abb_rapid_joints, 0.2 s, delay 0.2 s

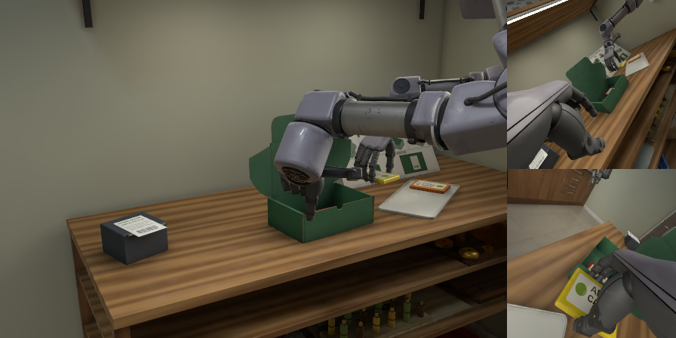R joints -27 29 116 57 -65 -60, 272 -288 115, -1 0 -100, 43 90 0, 71, tips 15 5 125, 24 90 125, 5 90 126, -15 90 121, -36 86 110. L joints -27 43 120 91 -54 -71, 299 241 198, 13 -35 -93, -31 87 -37, 21, tips 15 -21 124, 23 -72 125, 5 -44 74, -11 -40 66, -27 -38 59. Torso joints 611. Base. Camera 9 1108 525, 41 -87 -27, -91 -42 -3
T_ROB_R: MoveAbsJ [-26.9,28.7,115.9,57.1,-65.4,-60.3], vmax, fine, tool0;
T_ROB_R: g_MoveTo 70.7;
T_ROB_R: Set_thumb [14.8,4.6,124.7];
T_ROB_R: Set_index [24.4,90.1,125.4];
T_ROB_R: Set_middle [5.0,90.3,125.5];
T_ROB_R: Set_ring [-14.6,89.9,121.2];
T_ROB_R: Set_little [-36.1,85.5,109.7];
T_ROB_L: MoveAbsJ [-27.2,42.9,120.2,91.2,-54.3,-70.6], vmax, fine, tool0;
T_ROB_L: g_MoveTo 21.3;
T_ROB_L: Set_thumb [14.9,-21.5,124.4];
T_ROB_L: Set_index [22.7,-72.0,125.5];
T_ROB_L: Set_middle [5.0,-43.6,74.2];
T_ROB_L: Set_ring [-11.3,-40.2,65.8];
T_ROB_L: Set_little [-27.1,-37.7,59.2];
Set_torso [610.6];
Set_base [0.0,0.0,0.0];

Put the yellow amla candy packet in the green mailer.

T_ROB_R: MoveAbsJ [-15.9,6.4,112.5,36.8,-75.4,-56.6], vmax, fine, tool0;
T_ROB_R: g_MoveTo 55.7;
T_ROB_R: Set_thumb [15.4,17.3,124.5];
T_ROB_R: Set_index [24.4,84.1,125.6];
T_ROB_R: Set_middle [5.0,86.9,125.4];
T_ROB_R: Set_ring [-14.6,86.8,121.3];
T_ROB_R: Set_little [-36.3,85.5,109.7];
T_ROB_L: MoveAbsJ [-27.2,42.8,120.1,91.3,-54.4,-70.7], vmax, fine, tool0;
T_ROB_L: Set_thumb [15.0,-21.3,124.2];
T_ROB_L: Set_index [22.9,-71.8,125.5];
T_ROB_L: Set_middle [5.0,-43.7,73.4];
T_ROB_L: Set_ring [-11.5,-40.5,65.6];
T_ROB_L: Set_little [-27.1,-37.8,59.2];
Set_base [0.1,0.1,0.0];
